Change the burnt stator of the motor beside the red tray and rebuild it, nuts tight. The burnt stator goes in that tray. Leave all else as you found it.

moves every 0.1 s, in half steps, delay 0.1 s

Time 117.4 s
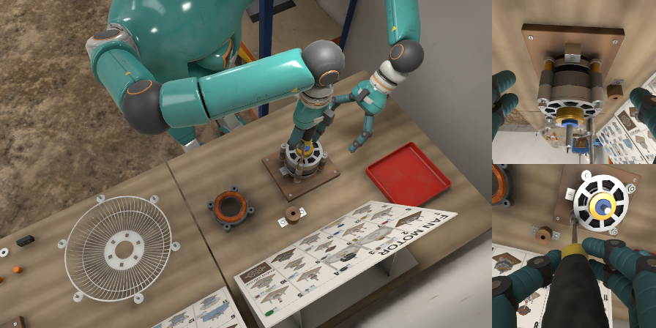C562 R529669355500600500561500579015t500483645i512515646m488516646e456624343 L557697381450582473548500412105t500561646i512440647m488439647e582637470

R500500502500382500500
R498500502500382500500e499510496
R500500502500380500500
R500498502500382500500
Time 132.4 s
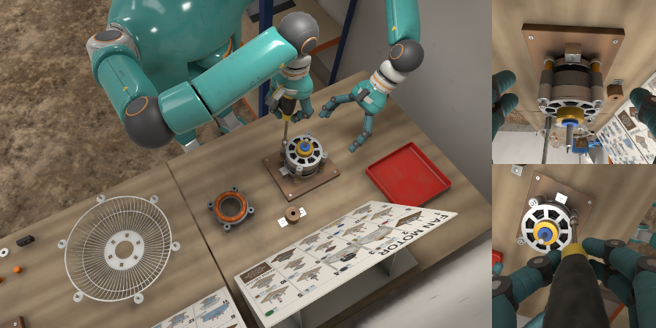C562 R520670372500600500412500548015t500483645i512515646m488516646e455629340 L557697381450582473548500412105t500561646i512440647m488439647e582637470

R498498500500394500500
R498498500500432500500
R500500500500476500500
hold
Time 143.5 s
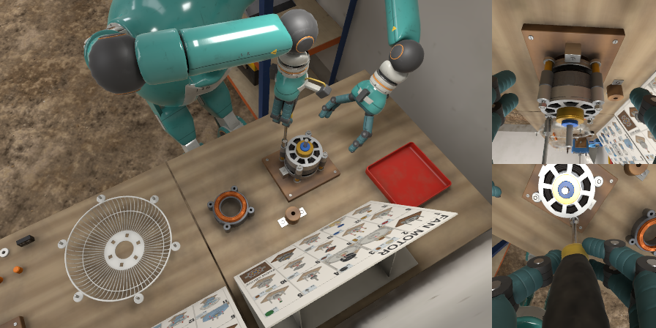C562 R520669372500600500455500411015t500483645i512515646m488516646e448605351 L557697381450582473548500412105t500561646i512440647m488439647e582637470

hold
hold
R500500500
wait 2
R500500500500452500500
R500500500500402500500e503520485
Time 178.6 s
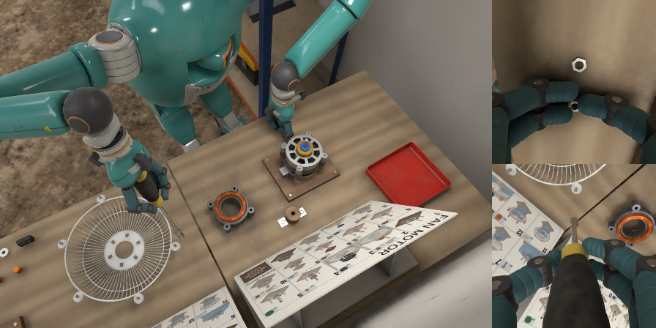C562 R451666318523594475527519594015t500483645i512515646m488516646e368633348 L521729402500600500549499413003t500512630i512494629m488491631e567627441

Lt500507500i500490501m500492500
Lt500505500i500490501
hold
Lt500501500
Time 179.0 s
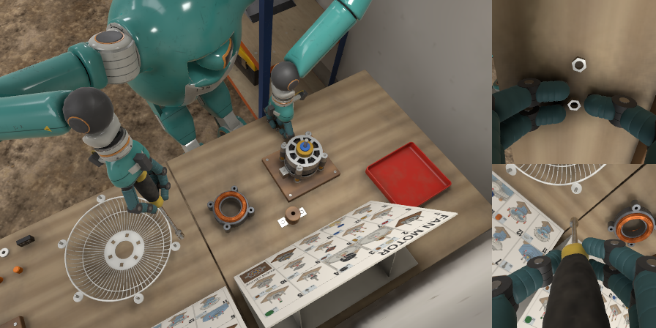C562 R451666318523594475527519594015t500483645i512515646m488516646e368633348 L521729402500600499549499413016t500518629i512486630m488485630e567627441

hold
L500492500t500500501
L500478500
L501458496
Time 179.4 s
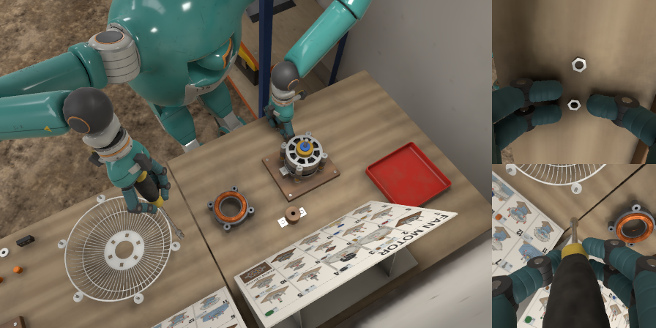C562 R451666318523594475527519594015t500483645i512515646m488516646e368633348 L521728402500600500549499413020t500519629i512483630m488482631e567626442

L504436489
L505416483
L505402481e491452532
L506398477e487454527
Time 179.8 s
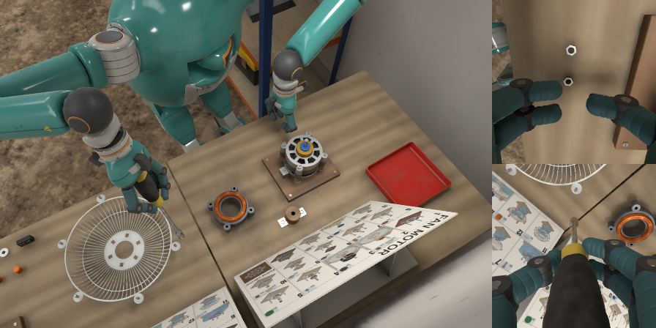C562 R451666318523594475527519594015t500483645i512515646m488516646e368633348 L521715400500600499549499413019t500519630i512483630m488482631e567621447

L509398468e487462521
L510414454502488500500e482472501
L515438436502466500500
L518464420500446500500
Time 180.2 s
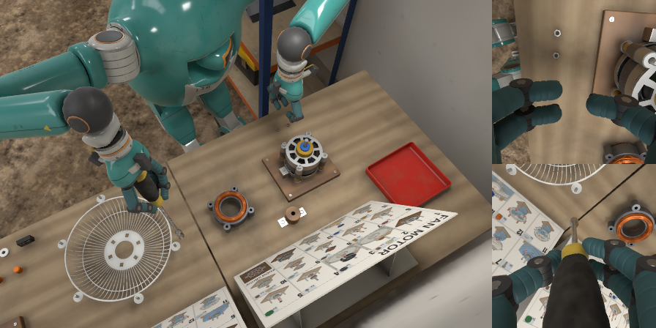C562 R451666318523594475527519594015t500483645i512515646m488516646e368633348 L523692392500600500555500416019t500519630i512483630m488482631e563612449

L520480405500434500500
L521492399500432500500
L522496395500430498500
L522508407500438498500
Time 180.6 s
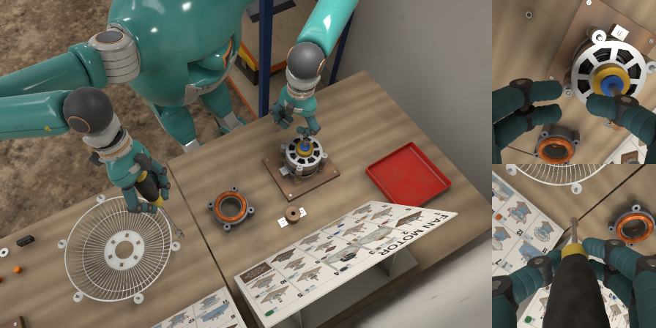C562 R451665318523594475527519594015t500483645i512515646m488516646e368633348 L526688374499600500584501446019t500519630i512483630m488482631e557613439

L518530428500452500500
L510546455498470500500
L505546481
L502532498
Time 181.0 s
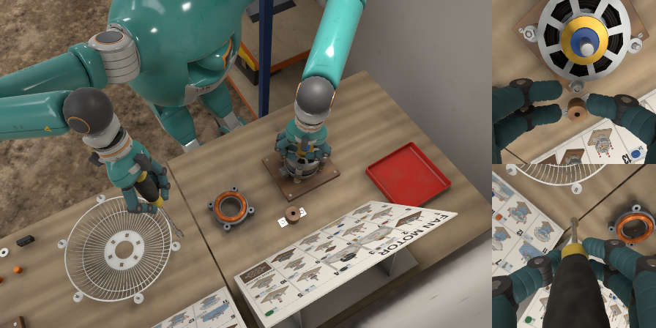C562 R451666318523594475527519594015t500483645i512515646m488516646e368633348 L530693358499600501598501480019t500519630i512483630m488482631e550619428

L500516502
L500504500
hold
hold
hold
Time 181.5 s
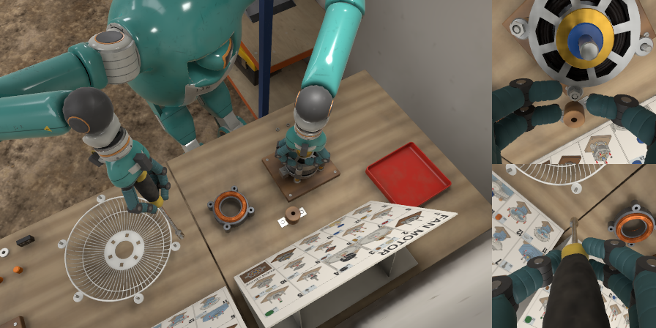C562 R451666318523594475527519594015t500483645i512515646m488516646e368633348 L530698357500600500598500481019t500519630i512483630m488482631e550621427

L500510500500488500500
L500520502500480500500e493498495
L500522502500486500500
L500514500500494500500
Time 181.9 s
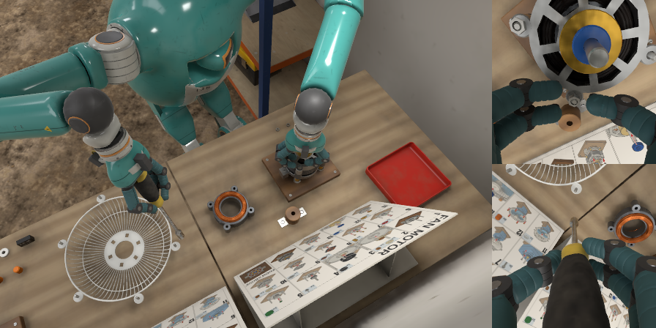C562 R451666318523594475527519594015t500483645i512515646m488516646e368633348 L530700357500600500599500489019t500519630i512483630m488482631e549621426

L500508502
L500504500
hold
hold
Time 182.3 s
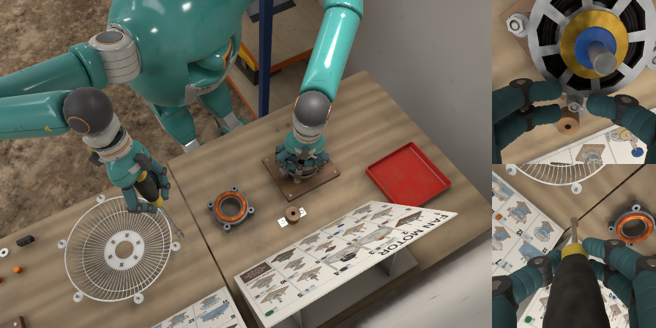C562 R451665318523594475527519594015t500483645i512515646m488516646e368633348 L530702357500600500600500491019t500519630i512483630m488482631e549622426

Lt500495500i500504501m500504500
Lm500505500
Lt500495500i500505500m500505500
Lt500496500i500505500m500505500
Lt500497500i500505500m500505500
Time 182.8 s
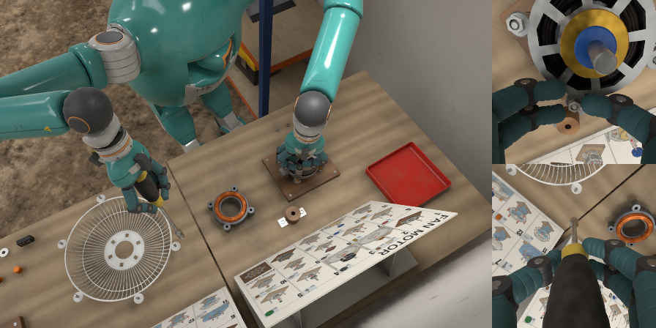C562 R451665318523594475527519594015t500483645i512515646m488516646e368633348 L530702357500600500600500491011t500514630i512486631m488486631e549622426

Lt500497500i500505500m500505500
Lt500496500i500505500m500505500
Lt500501500i500505500m500500499
Lt500499498i500501499m500502498
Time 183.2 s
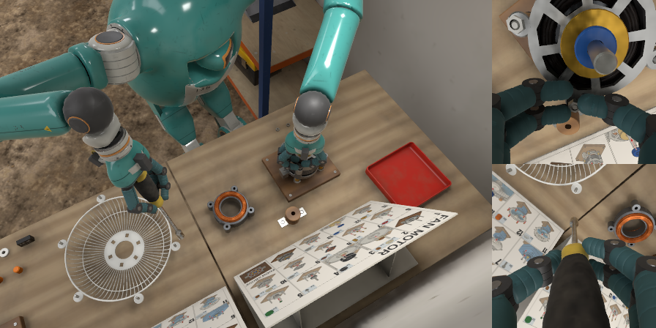C562 R451665318523594475527519594015t500483645i512515646m488516646e368633348 L530702357500600500600500491004t500512630i512492631m488490631e549622426

Lt500497497i500501498m500503497
L500500500500496500500m500503499
L500500500500472500500i500501499m500504499
L498498500500450500500
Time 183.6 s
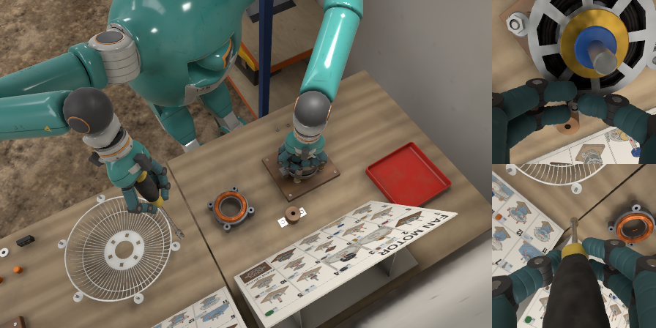C562 R451666318523594475527519594015t500483645i512515646m488516646e368633348 L530702357500600500600500492003t500512629i512494629m488490630e549622426

L498490500500460500500
L500484500
L500482500
L500482500
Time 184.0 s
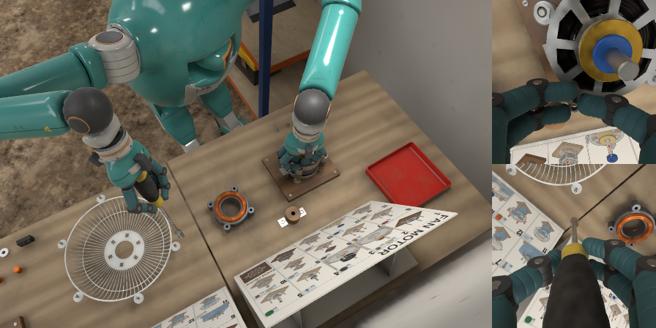C562 R451666318523594475527519594015t500483645i512515646m488516646e368633348 L530700358500600500599500517002t500511629i512495629m488490631e548619426

L500488500
hold
hold
L500486500
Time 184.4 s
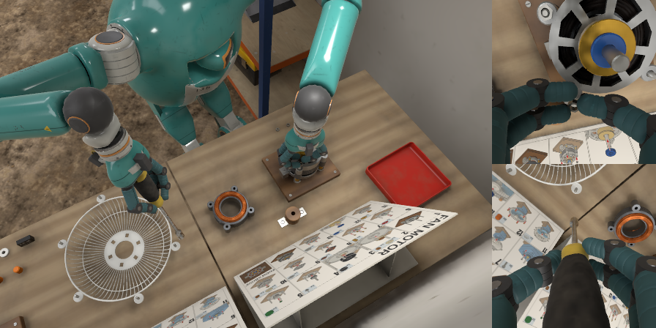C562 R451666318523594475527519594015t500483645i512515646m488516646e368633348 L530698358500600499599500517002t500511629i512495629m488490631e548618427

L500470500
L497452507500506500500
L493448516500514500500
L486466535500536500500
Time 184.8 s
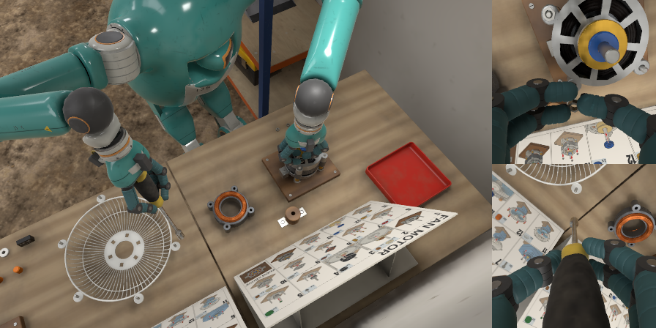C562 R451666318523594475527519594015t500483645i512515646m488516646e368633348 L529692358500600500599500515002t500511629i512495629m488490631e547616428

L477490555500558500500
Rt500520491i500483492 L473502566500568500500
L472504568500570500500
L472504568500570500500t500497499m500505497
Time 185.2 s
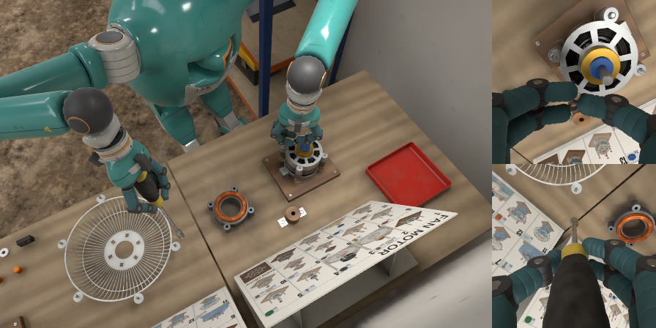C562 R451666318523594475527519594015t500483645i512515646m488516646e368633348 L525688369500600499598500478002t500511629i512495629m488490631e552611436

L472504568502570500500e522492535
L475510563502570500500e521496529
L476516557500568500500e523504524
L479530553500554502500e519510515
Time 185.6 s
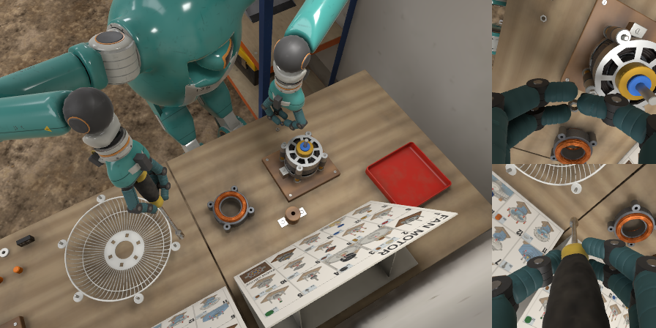C562 R451665318523594475527519594015t500483645i512515645m488516646e368633348 L519689383500600500573499431002t500511630i512495629m488490631e558610443

L480546546502538502500e515516505
L484566535500520500500
L489584528500506500500
L492590522
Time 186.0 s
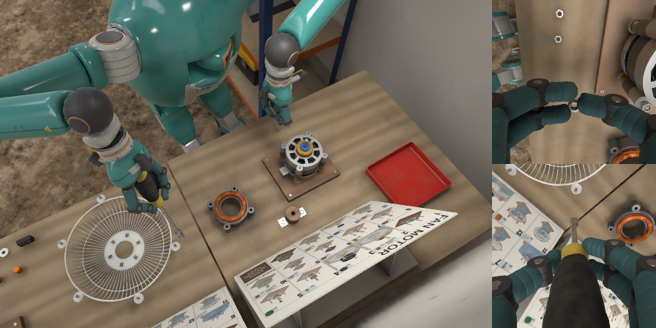C562 R451666318523594475527519594015t500483645i512515645m488516646e368633348 L515701393500600500549500413002t500511630i512495629m488490631e561615444

L491592518
L493586516
L495576515500500502500e497532472
L496554511e494522479
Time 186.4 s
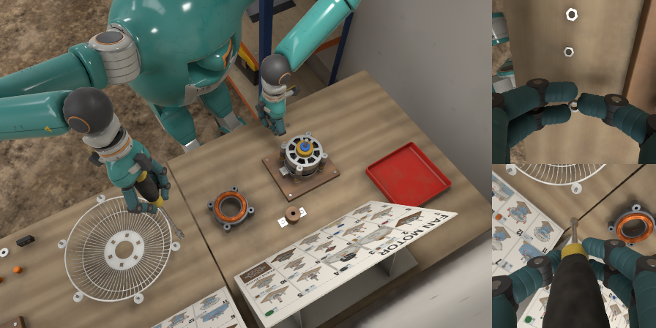C562 R451665318523594475527519594015t500483645i512515645m488516646e368633348 L514719397500600500549500413002t500511630i512495629m488490631e562622438

L497534505e498516486
L498522502e498514490
L500516500e501512494
hold
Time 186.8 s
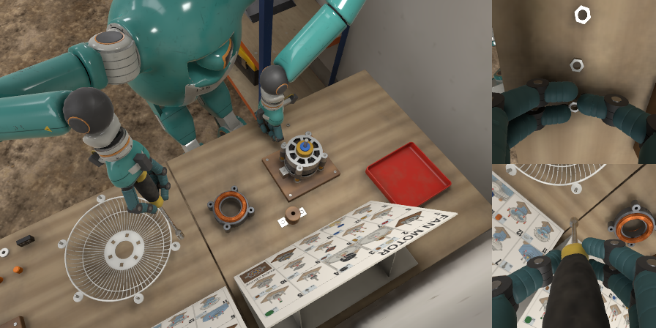C562 R451666318523594475527519594015t500483645i512515645m488516646e368633348 L513728398499600500549500413002t500511630i512495629m488490631e561626435

hold
L500500500
hold
hold
hold
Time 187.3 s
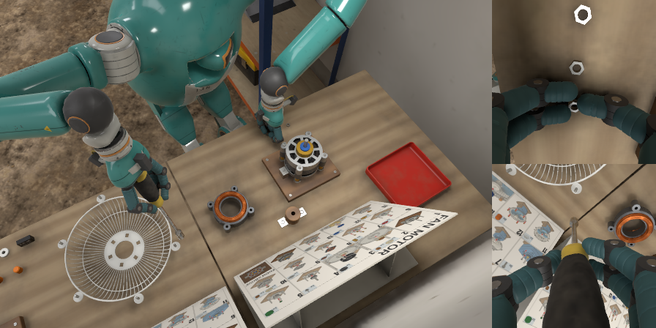C562 R451666318523594475527519594015t500483645i512515645m488516646e368633348 L513729398499600500549500413002t500511630i512495629m488490631e561627434

Lt500499499m500503499
Lt500500501m500501500
Lt500502500i500498500m500498500
Lt500503500i500497500m500497500
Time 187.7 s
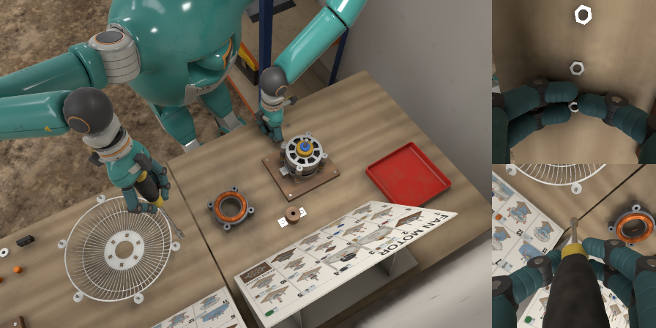C562 R451666318523594475527519594015t500483645i512515645m488516646e368633348 L513729398499600500549500413002t500512630i512495629m488490631e561627434

Lt500505500i500495500m500495500
Lt500507500i500490501m500493500
Li500491501
Li500493501
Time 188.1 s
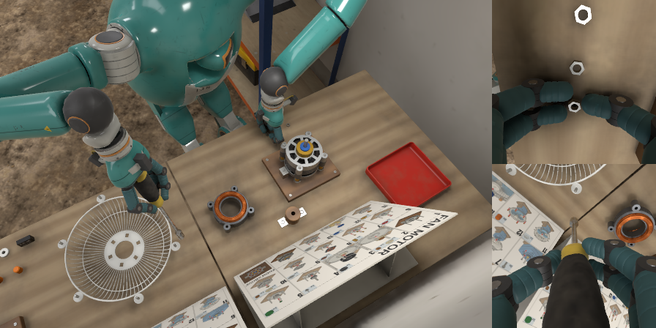C562 R451666318523594475527519594015t500483645i512515645m488516646e368633348 L513729398499600500549500413011t500516630i512490629m488486631e561627434

Lt500502500i500496501
Lt500500499
hold
hold
L500492500
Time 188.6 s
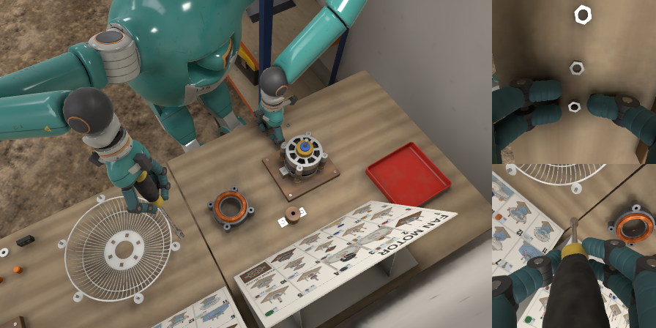C562 R451666318523594475527519594015t500483645i512515645m488516646e368633348 L513729398499600500549500413020t500519629i512483631m488482631e561627434

L500476500
L501452496
L504426491
L506404489500500498500
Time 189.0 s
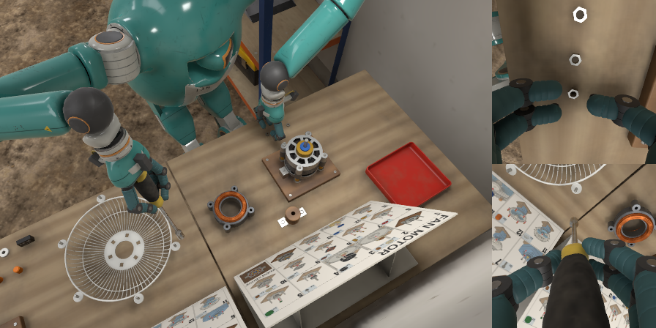C562 R451666318523594475527519594015t500483645i512515645m488516646e368633348 L514721397499600500549500413020t500519629i512482631m488482631e562624437

L506394487
L507394482e492452534
L510400474
L513422461500516500500
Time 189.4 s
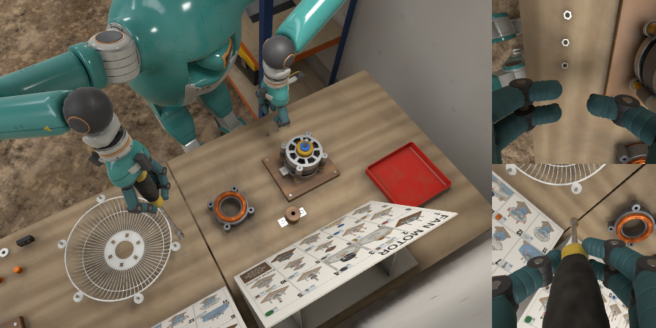C562 R451665318523594475527519594015t500483645i512515645m488516646e368633348 L515699394500600499549500413020t500519629i512482631m488482631e561614445

L517448450500544500500
L522470439500566498500
L524486431500574498500
L523504433500566498500
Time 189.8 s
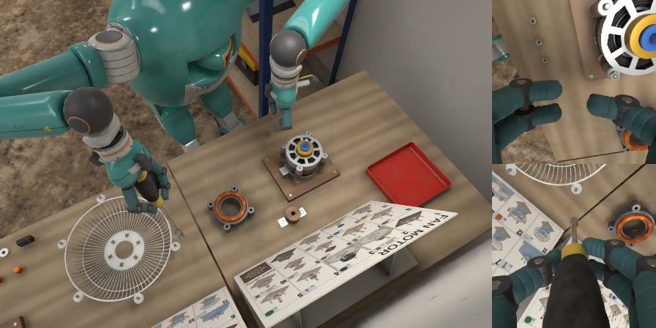C562 R451666318523594475527519594015t500483645i512515645m488516646e368633348 L519688383500600500516500401020t500519629i512482631m488482631e561614444

L520526444498554500500
L514540463498536500500
L505546485e499522484
L501536496498504498500e499510492
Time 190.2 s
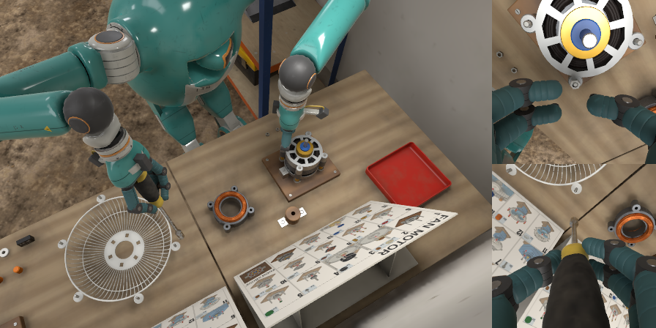C562 R451666318523594475527519594015t500483645i512515645m488516646e368633348 L522694373499600501481501402020t500519629i512482631m488482631e560622436

hold
hold
L500500502
hold
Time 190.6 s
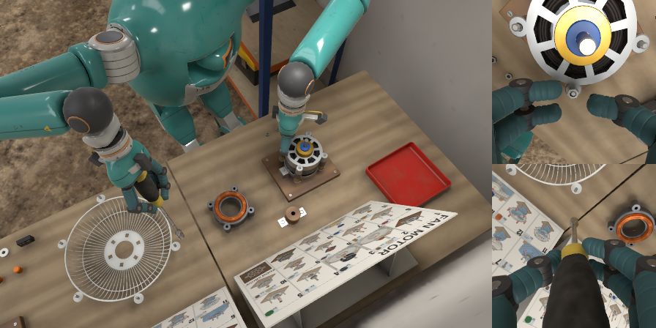C562 R451665318523594475527519594015t500483645i512515645m488516646e368633348 L522697372500600500480500402020t500519629i512482631m488482631e560624435

L500500500
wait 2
L500504500500520500500
L502510498500540500500
L502514498500550500500
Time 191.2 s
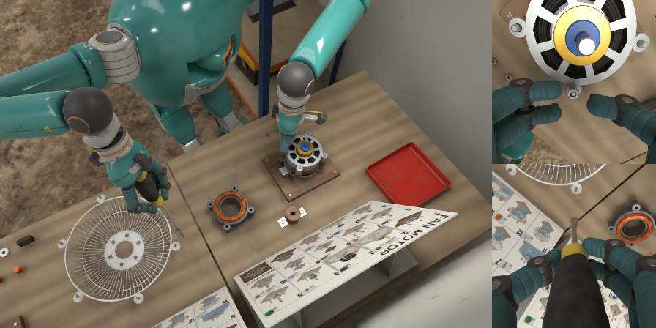C562 R451665318523594475527519594015t500483645i512515645m488516646e368633348 L522698372500600500471500404020t500519629i512482631m488482631e561625434

L502514498500550500500
L502516498500532500500
L500516500500512500500
hold
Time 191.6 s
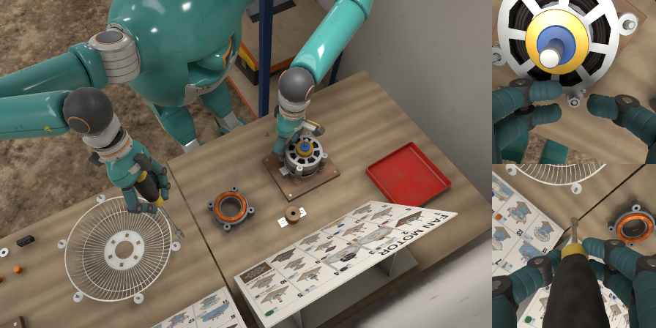C562 R451666318523594475527519594015t500483645i512515645m488516646e368633348 L523701372500600500446500416020t500519629i512482631m488482631e561628434

hold
L500500500
hold
Lt500495500i500504500m500505499
Li500505500m500506499
Lt500495500i500505500
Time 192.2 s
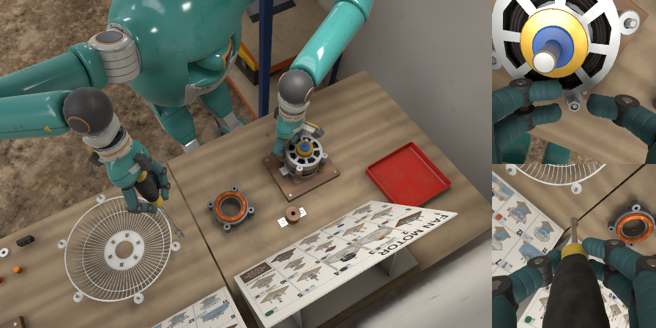C562 R451666318523594475527519594015t500483645i512515645m488516646e368633348 L523702372500600500445500417016t500517629i512484631m488484631e562629433

Lt500497500i500505500m500505500
Lt500497500i500505500m500505500
Lt500497500i500505500m500505500
Lt500497500i500505500m500505500
